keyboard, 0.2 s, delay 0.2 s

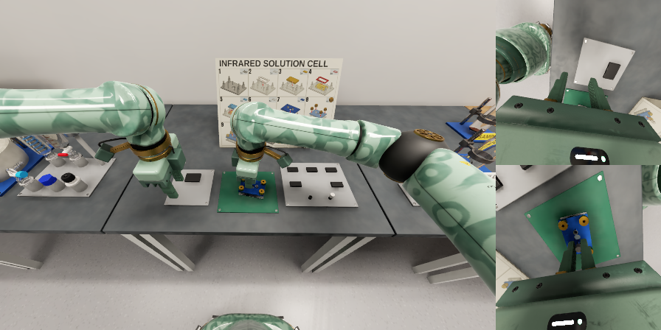R 5 414 296, -2 100 1, -19 0 -98, 11. L -179 355 243, 1 100 0, 1 0 100, 40. Base. Head 1 49. Camera 460, 0 75 66, 100 0 0

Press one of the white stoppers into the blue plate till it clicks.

R> x10
